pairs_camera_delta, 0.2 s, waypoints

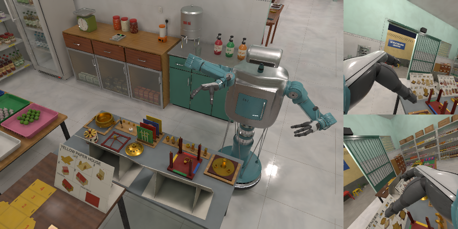R 176 -87 1431, -38 85 -36, -92 -32 20, 96, tips 15 -12 123, 21 105 124, 4 106 125. L 699 89 1403, -91 23 34, 28 -25 93, 96, tips 15 12 123, 21 -106 124, 4 -106 125. Base. Camera 1404, -1 -77 -64

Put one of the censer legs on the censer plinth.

R: position x=-4 y=+5 z=-5 rotation rx=+8.3 ry=+1.9 rz=-11.7 grip=-13 thumb thumb_x=+0 thumb_y=+11 thumb_z=+1 index index_x=+0 index_y=-11 index_z=+1 middle middle_x=+0 middle_y=-12 middle_z=+0 | L: position x=+0 y=+0 z=+0
